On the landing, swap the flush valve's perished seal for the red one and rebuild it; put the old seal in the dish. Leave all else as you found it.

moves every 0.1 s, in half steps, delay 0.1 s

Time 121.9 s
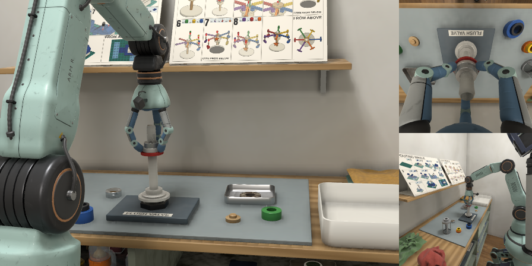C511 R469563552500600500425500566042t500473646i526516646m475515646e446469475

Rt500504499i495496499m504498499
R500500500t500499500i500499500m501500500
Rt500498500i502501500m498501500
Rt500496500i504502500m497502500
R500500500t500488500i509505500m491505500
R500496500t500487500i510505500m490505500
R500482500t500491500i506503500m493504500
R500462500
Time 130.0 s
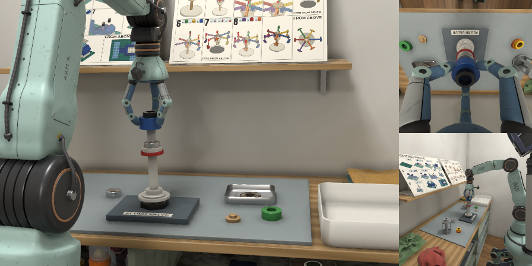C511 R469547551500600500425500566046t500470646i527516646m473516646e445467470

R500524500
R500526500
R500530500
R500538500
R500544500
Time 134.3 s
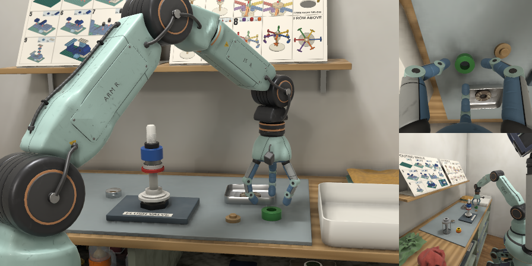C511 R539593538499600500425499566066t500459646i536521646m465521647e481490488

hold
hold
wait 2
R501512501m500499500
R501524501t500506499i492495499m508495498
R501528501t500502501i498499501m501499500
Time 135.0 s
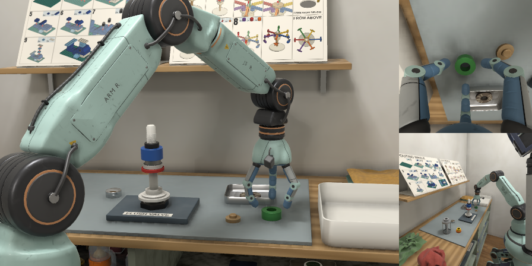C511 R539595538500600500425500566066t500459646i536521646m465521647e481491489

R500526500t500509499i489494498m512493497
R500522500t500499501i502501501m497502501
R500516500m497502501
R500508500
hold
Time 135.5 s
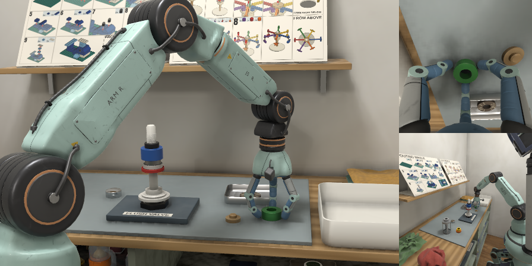C511 R539602538500600500425500566057t500463646i531518646m469518646e483494491

hold
hold
Rt500505500i495497500m505497500
hold
Rt500505500
Rt500505500i495497500m505497500
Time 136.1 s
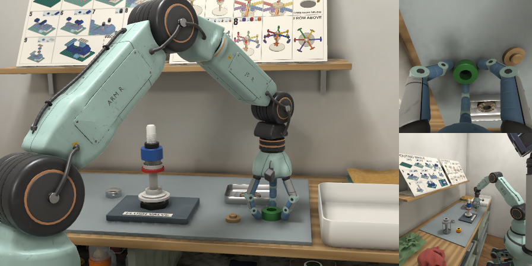C511 R539602538500600500425500566052t500466647i529517647m470517647e483494491

Rt500505500i495497500m505497500
Rt500505500i495497500
Rt500501499i498499499m502499499
Rt500510497i487493495m513493495
Rt500519492i476486488m524486488
Rt500525489i470482483m530482483
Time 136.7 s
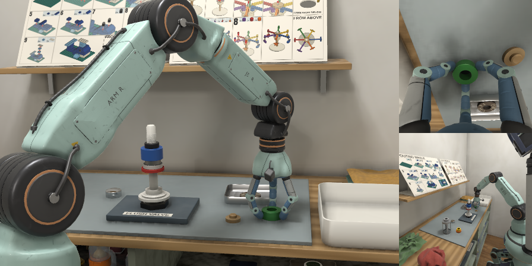C511 R539602538500600500425500566043t500470647i525515647m474515646e483494491

R500490500
R500472500m530484483
R494448500
R483426504
R465416509
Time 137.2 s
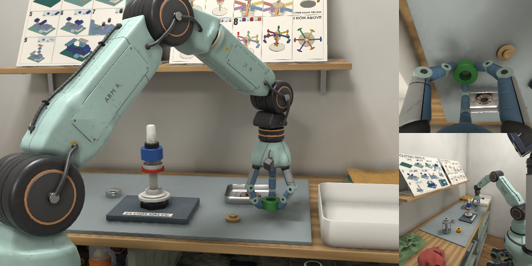C511 R538591538500600500425500566041t500471646i524515646m475514646e480489488

R443418513
R428426513
R424428515
R424428515
R424428515
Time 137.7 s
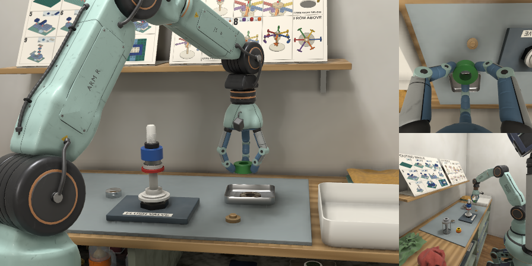C511 R521572542500600500425500566041t500471646i524515646m475514646e468479483

R423428514
R424428515
R424428515
R424430515
R419438518
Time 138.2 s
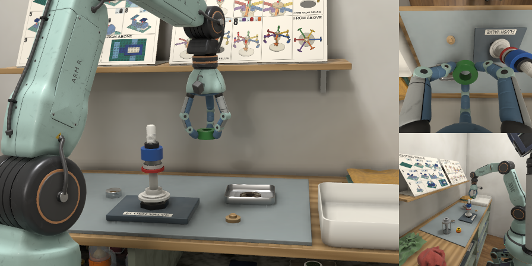C511 R500552545500600500425500566041t500471646i524515646m475514646e455471475

R412452520
R405470519
R405490519
R417500517
R441502511
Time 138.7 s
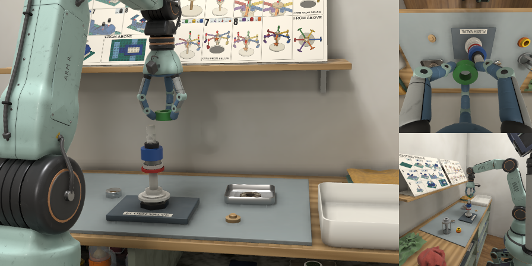C511 R475543550500600500425500566041t500472646i524515646m475514646e446467470

R465502506i473481483m530485483
R486502504
hold
hold
hold
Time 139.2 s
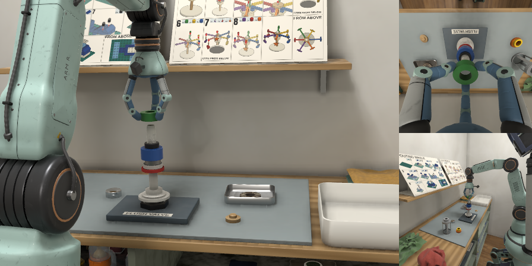C511 R469544552500600500425500566041t500471646i525514646m476514646e445467470

R500500500500498500500
hold
hold
R500508500
R500518500
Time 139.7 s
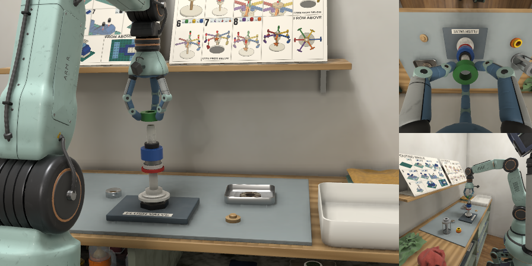C511 R469544552500600500425500566041t500471646i525514646m476514646e445467470

R500524500
R500526500
R500536500i471483483m528484484
R500544500
R500550500
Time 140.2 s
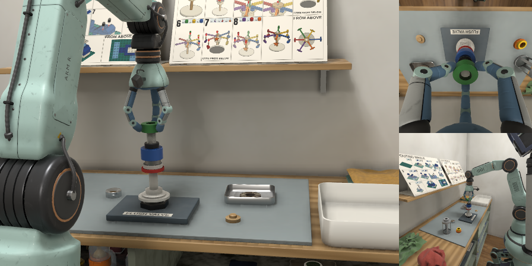C511 R469553552500600500424500566041t500471646i524514646m475514646e445468472

R500552500
R500552500
R500554500
R501550501
R500540500
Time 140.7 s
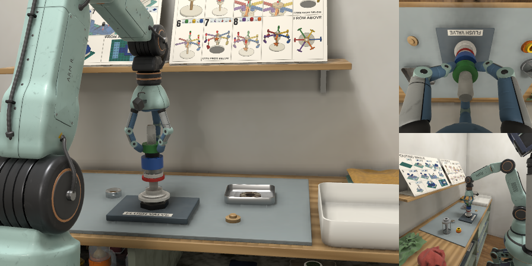C511 R469564552500600500424500565041t500472646i524514646m475514646e446469474

R500532500
R500528500
R500526500
R501522501
R501516501i473481484
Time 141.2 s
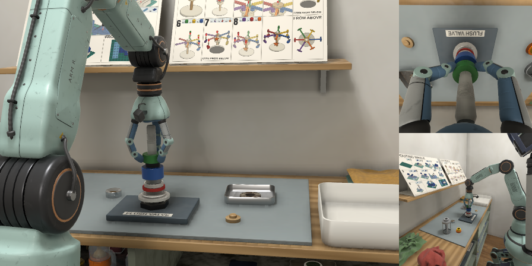C511 R469570552500600501424499565041t500472646i524515646m475514646e447470477

Ri472483484m529484484
R500516500
hold
Rt500517493i478487489m522487489
R501514501t500506498i492495497m508495497
R501510501t500499500i501500500m499500500
R500508500t500497500i503501500m498501500
R500506500t500495500i504502500m496502500
R500498500t500482501i515509501m485509501
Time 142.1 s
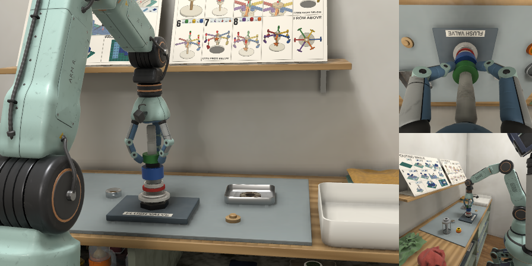C511 R469570552500600500424500565045t500470646i526516646m473515646e447470477

R500490500t500481501i517510501m483510501
R500478500i513507501m487508501
R500462500t500495500
R500438500t500499500
R500414500
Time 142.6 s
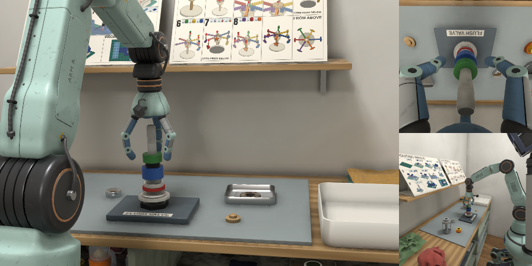C511 R469566552500600500424500565083t500450647i542525647m457525647e446469475

R499400501
R490408505
R457440521
R425478538
R409502547
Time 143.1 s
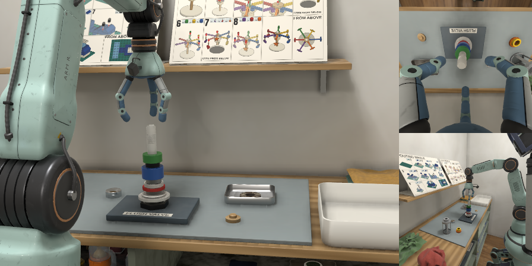C511 R465543554500600501425500566084t500450647i543525647m457525647e444467470

R406512547
R406520544
R407526546
R412530544
R412530544
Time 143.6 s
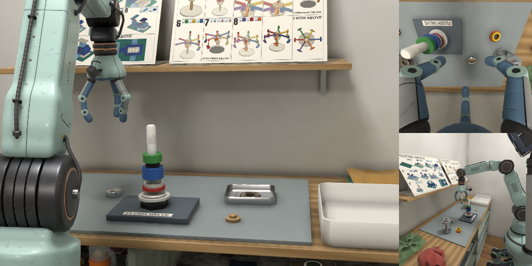C511 R437547567500600500425500566084t500450647i543525647m457525647e439472483

R409532544
R410532543500500500500
R412532544
R410532545
R417536541
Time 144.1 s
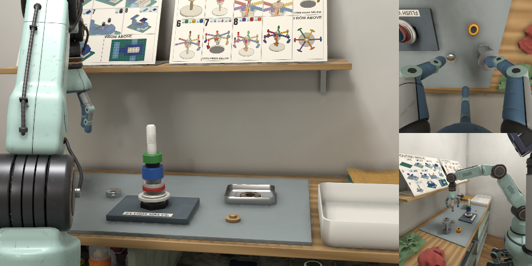C511 R415555578501600500425501566084t500450647i543525647m457525647e431480495

R424540536
R452540524
R481536509
R496522502
hold
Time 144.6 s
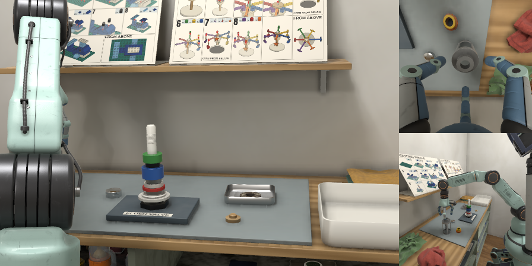C511 R399565586501600500425501566084t500450647i543525647m457525647e423489504

hold
hold
hold
R503516500
R503534500
R503542500
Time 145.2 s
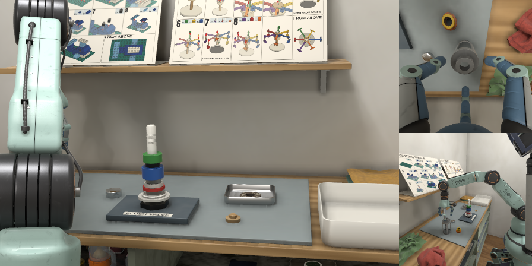C511 R399567586500600500425500566084t500450647i543525647m457525647e424489504

R503540500
R501532499
R500524497
R500512500
hold
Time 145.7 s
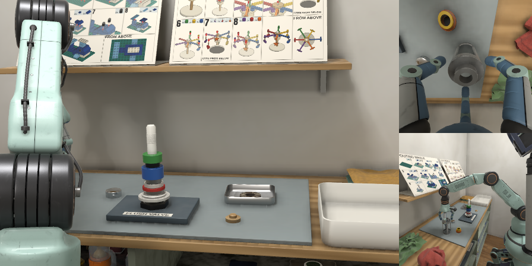C511 R399577586500600500425500566084t500450647i543525647m457525647e424491506

hold
hold
Rt500505500i496497500m504498500
hold
Rt500505500i496498500m504498500
Rt500505500i495498500m504497500
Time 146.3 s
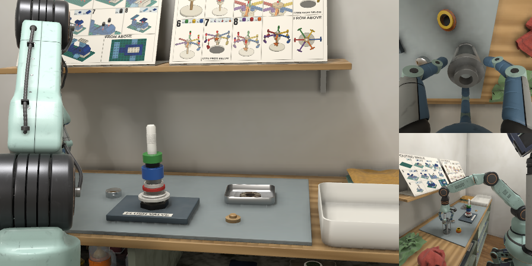C511 R399577586500600500425500566076t500454647i540523647m459524647e424491506

Rt500505500i495498500m504497500
Rt500505500i495497500m504497500
Rt500505500i495497500m505497500
Rt500500499i500499500m505498500
Rt500506499i493495498m507496498
Rt500519494i477486491m522487492
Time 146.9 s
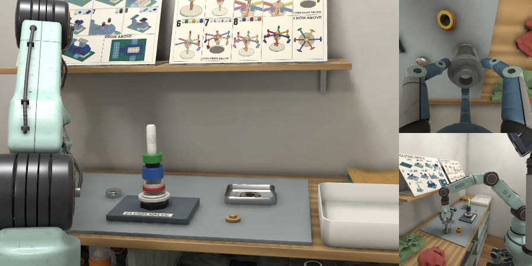C511 R399577586500600500425500566067t500459647i536521647m464520647e424491506

Rt500531489i462479482m535480483
Rt500534486i459477478m539478479
R500490500t500533487
R500470500i460476478m539478479
R507446495
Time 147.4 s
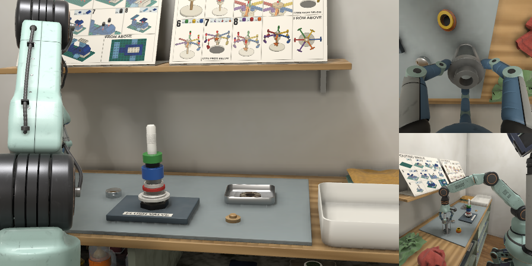C511 R399576586500600500425500566062t500462646i534521646m466519646e424491506

R519422491
R539414481
R559418470
R572426465
R575430465
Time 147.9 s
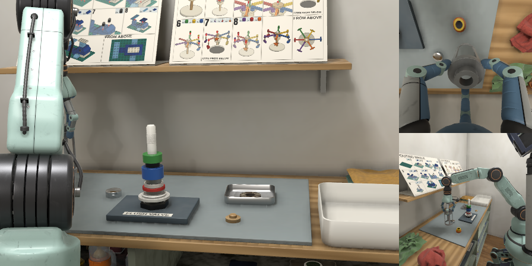C511 R407557582500600501424500566062t500462646i534521646m466519646e428483498

R576430464
R575430462
R575430462
R576428464
R573432464
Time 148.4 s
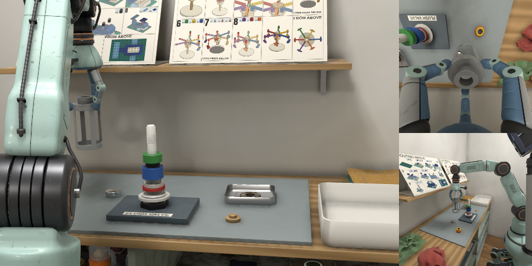C511 R428537572500600501425500566062t500462646i534521646m466519646e437473485

R575432462
R579440461
R586450459
R590468457
R591486456
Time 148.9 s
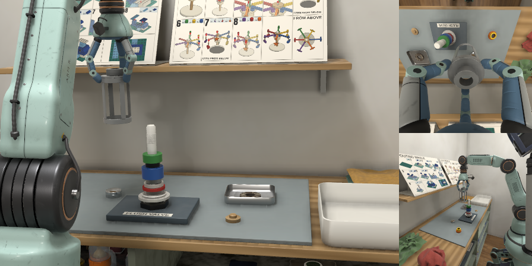C511 R450520561500600500425500566062t500462646i534521646m466519646e442469475

R582498461
R558502472
R533502484
hold
R503500500500500500500
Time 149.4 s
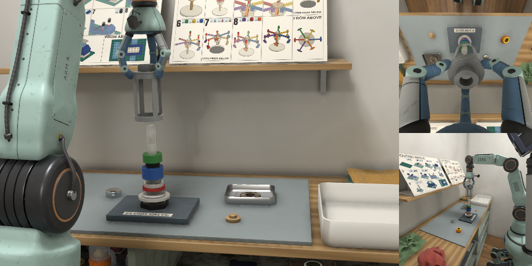C511 R469519552500600500425500566062t500462646i534521646m466519646e444467469

hold
hold
hold
R500518500t500535485i456474474m543477474
R500538500t500536484i456473472m544476473
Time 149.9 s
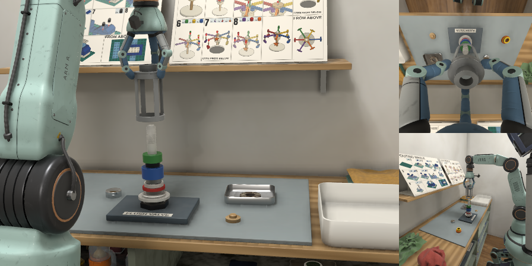C511 R469519552500600500425500566062t500462646i534521646m466519646e445467469

R500556500i455473472
R500568500
R500582500
R500584500
R500568500
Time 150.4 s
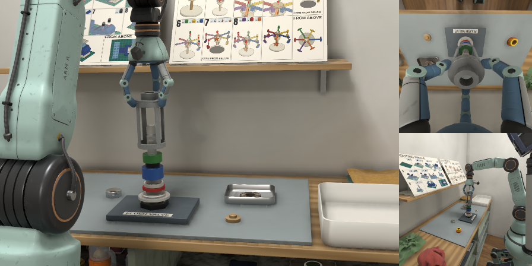C511 R469540552500600500424500566062t500462645i535520646m467520646e445467470

R499552499
R499538499
R500530500
R501530499
R501536499
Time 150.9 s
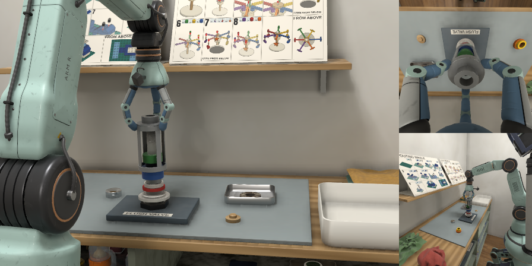C511 R469550552500600500424500566062t500462645i535520646m467520646e445467471

R500550500
R500560500
R500552500
R500536500
R500526500
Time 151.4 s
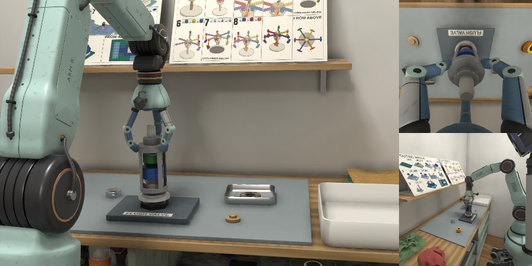C511 R469564552500600500424500565062t500462645i535520646m467520646e446469474

R500520500
R500518500
R500524500
R500530500
R499532501
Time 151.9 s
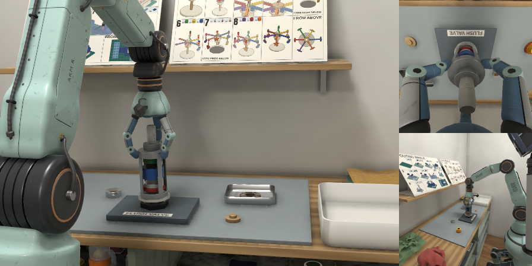C511 R469567552500600501424499566062t500463645i535520646m467520645e447469476

R499534501
hold
Ri455474474m543475475
hold
R500532500t500528490i464479484m534480484
R500528500t500510498i486492497m513492497
R500522500t500499500i500500501m500500501
R499518501t500497500i502501500m498501500
R499512501t500495500i503502500m497502500
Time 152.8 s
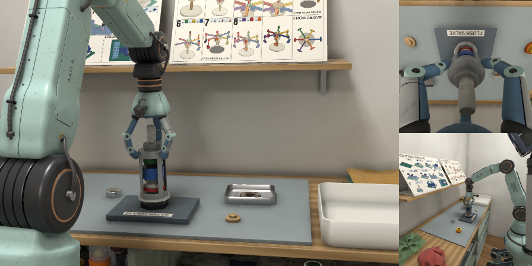C511 R469568552500600500424500565065t500461645i536521646m465520646e447469476

R500496500t500491501i506504500m493504500
R500486500t500491502i506504501
R500476500t500495501i504502501
R500462500
R500438500m499500501
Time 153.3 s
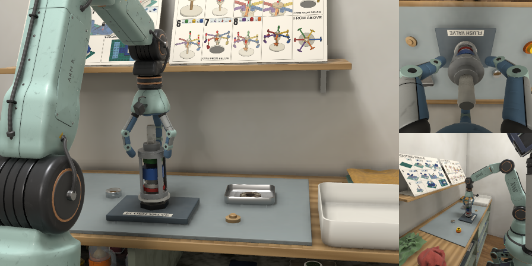C511 R469565552500600500424500565082t500451647i543525647m458524646e446469475

R499416501
R490408502500494500500
R476416503500484500500
R444452508500464500500
R413492513500442500500
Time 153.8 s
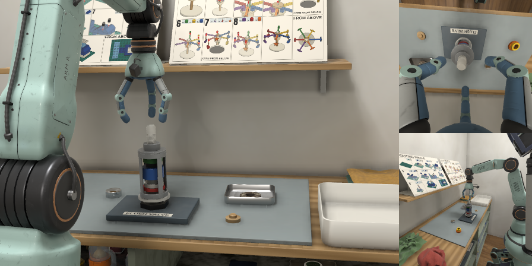C511 R465543552500600501419500558082t500451646i543525647m458524647e444467470

R402520516500432500500
R406536515499430501500
R416552513499432501500
R421564512500432500500
R425572511501434501500
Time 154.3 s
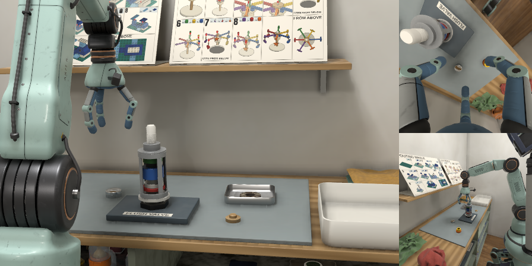C511 R440552556501600500400501498082t500451646i543525647m458524647e441467472

R428574511500434503500
R430576509499434501500
R431576510501434501500
R428576511501434501500
R431574510501436501500
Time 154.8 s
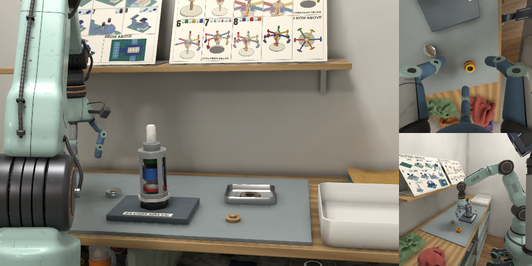C511 R418574559500600500425500434082t500451646i543525647m458524647e434473484

R440572510501442501500
R449568508501452501500
R468556503501470501500
R486542501500488500500
R497522500
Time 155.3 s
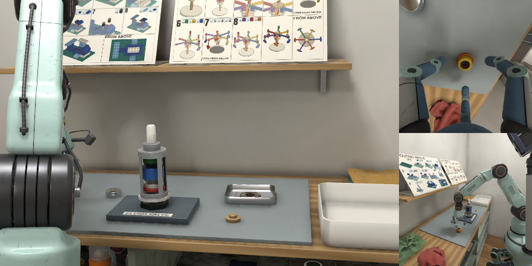C511 R407590561500600500454500411082t500451646i543525647m458524647e429478492

hold
R500500500501500501500
hold
hold
R501516501t500506500i495497500m505497500
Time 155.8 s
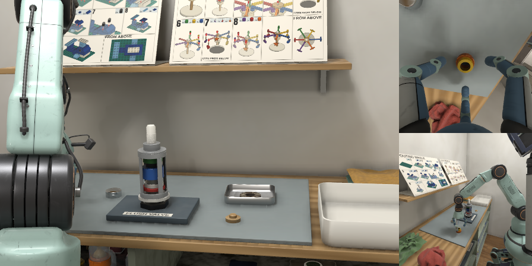C511 R407592561500600500455500411082t500451646i543525647m458524647e429479494

R500530503t500504500m505498499
R499536501t500516498i480488496m520489496
R499536501t500505500i496497500m504498500
R499528501t500504501i497498501m503498501
R500520500t500499501i503502501
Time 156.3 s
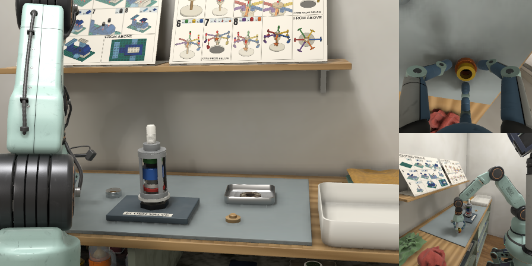C511 R406600562500600500455500411057t500462646i531518646m469518646e428482497

R500512500
Rt500501500
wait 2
Rt500505500i496498500m505497500
hold
Rt500505500m505497500
